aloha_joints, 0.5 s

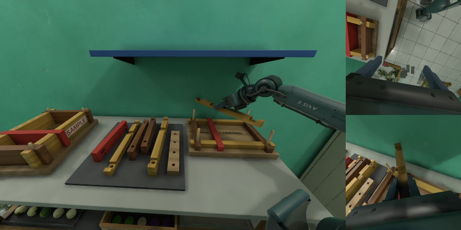R joints 126 89 -112 105 -90 53 5, 515 -443 1004, 76 16 -63, 21 -98 -1, 23. L joints 156 55 -129 76 -61 116 -95, 400 422 1156, 0 -1 -100, -94 34 0, 110. Torso joints 283. Base. Camera 113 -36 1239, 81 -34 -47, -39 -92 0
[2.719, 0.968, -2.255, 1.333, -1.070, 2.019, -1.650, 1.00, 2.192, 1.561, -1.948, 1.833, -1.566, 0.917, 0.092, 0.21, 0.283, 0.000, 0.000, 0.000]

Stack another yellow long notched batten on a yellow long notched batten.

[2.719, 0.970, -2.255, 1.336, -1.070, 2.017, -1.649, 1.00, 2.122, 1.382, -2.015, 1.312, -0.748, 1.173, -1.030, 0.00, 0.284, 0.000, 0.000, 0.000]
